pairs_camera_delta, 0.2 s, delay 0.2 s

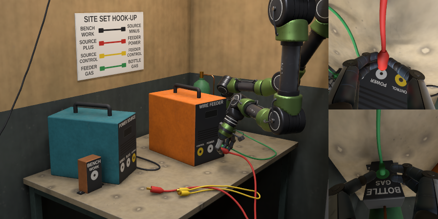R 316 68 2371, -19 93 33, -59 16 -79, 27, tips 0 -23 130, 12 22 130, -12 22 130. L 264 180 1940, -5 79 61, -73 39 -57, 17, tips 0 17 144, 12 -17 146, -12 -17 145. Base. Camera 712, 0 -97 -24

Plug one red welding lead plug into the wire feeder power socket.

R: position x=+0 y=+0 z=+0 grip=+1 thumb thumb_x=+0 thumb_y=+0 thumb_z=-1 index index_x=+0 index_y=+0 index_z=+0 middle middle_x=+0 middle_y=+1 middle_z=+0 | L: position x=-3 y=+8 z=+14 rotation rx=+0.5 ry=+1.6 rz=+0.2 grip=-15 thumb thumb_x=+0 thumb_y=-27 thumb_z=-14 index index_x=+0 index_y=+24 index_z=-11 middle middle_x=+0 middle_y=+22 middle_z=-9
